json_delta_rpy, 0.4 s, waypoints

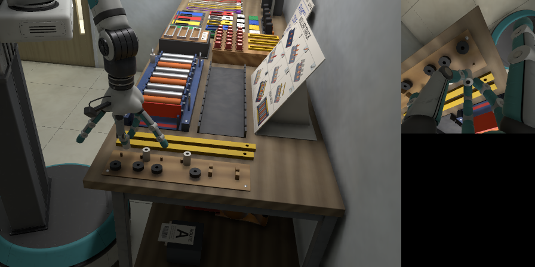R 276 -452 874, 0 0 -100, 29 96 0, 15, tips 0 -15 145, 106 -35 135, 9 13 146, -10 13 145, -105 -34 135. Base. Camera 221 -1242 1425, 26 78 -56, 96 -27 6

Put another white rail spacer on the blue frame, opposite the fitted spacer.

{"arm": {"position": {"x": 34.8, "y": 49.9, "z": 60.7}, "rotation": {"roll": -0.1, "pitch": 0.0, "yaw": -0.9}, "grip": 0.00, "thumb": {"thumb_x": 0.0, "thumb_y": 10.7, "thumb_z": -5.7}, "index": {"index_x": -6.0, "index_y": 2.0, "index_z": 4.5}, "middle": {"middle_x": -6.1, "middle_y": -10.0, "middle_z": -6.0}, "ring": {"ring_x": 7.0, "ring_y": -8.0, "ring_z": -5.0}, "little": {"little_x": 10.3, "little_y": 3.2, "little_z": 6.8}}, "base": {"forward": 0.1, "left": 0.2, "turn_left": 0.0}}
